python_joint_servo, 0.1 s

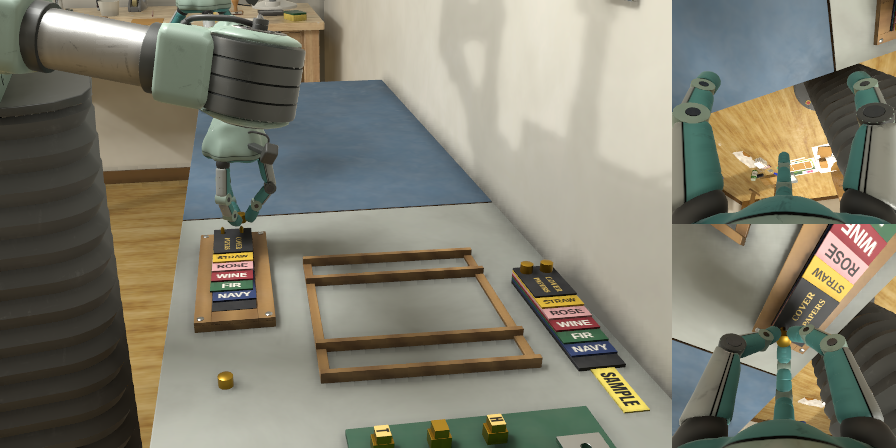R joints 80 31 -94 121 -136 105 68, 394 -102 884, 0 0 -100, -98 18 0, 11, tips 0 -13 147, 11 6 147, -13 7 147. L joints 106 43 -93 123 -112 110 -46, 403 176 1051, 0 0 -100, 0 -100 0, 142, tips 0 82 147, 71 -41 147, -71 -41 147. Torso joints 381. Base. Camera 228 -1071 1295, 28 87 -40, 95 -31 -1
right.servo_j([1.396, 0.541, -1.645, 2.111, -2.365, 1.827, 1.190])
right.gripper.move(0.011)
right.move_thumb(0.000, -0.013, 0.147)
right.move_index(0.011, 0.006, 0.147)
right.move_middle(-0.013, 0.007, 0.147)
left.servo_j([1.844, 0.748, -1.625, 2.138, -1.953, 1.918, -0.805])
left.gripper.move(0.142)
left.move_thumb(0.000, 0.082, 0.147)
left.move_index(0.071, -0.041, 0.147)
left.move_middle(-0.071, -0.041, 0.147)
torso.move(0.381)
base.move(0.000, 0.000, 0.000)

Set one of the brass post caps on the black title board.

right.servo_j([1.383, 0.542, -1.653, 2.104, -2.377, 1.816, 1.189])
right.gripper.move(0.000)
right.move_thumb(0.000, -0.002, 0.142)
right.move_index(-0.002, -0.001, 0.139)
right.move_middle(0.002, -0.001, 0.138)
